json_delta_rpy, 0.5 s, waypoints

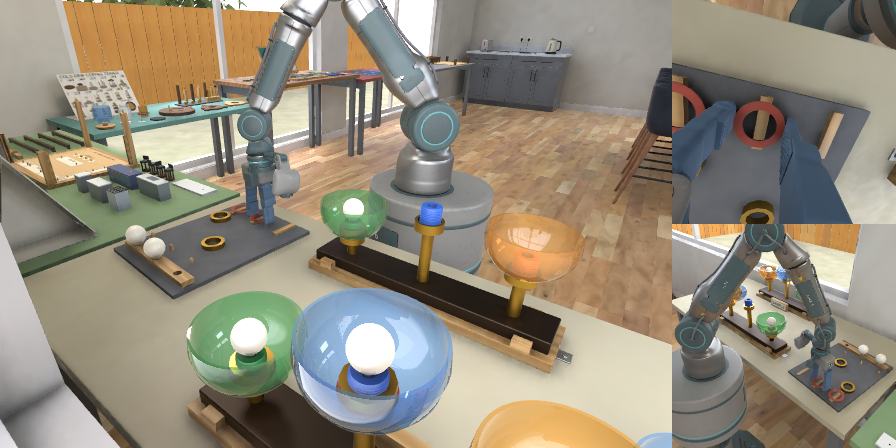R 441 -129 25, -3 10 -99, -30 95 10, 58. Base. Camera 737 805 484, -43 -79 -44, -88 47 1

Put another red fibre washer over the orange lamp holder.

{"arm": {"position": {"x": 6.0, "y": 19.8, "z": 56.8}, "grip": 0.61}}
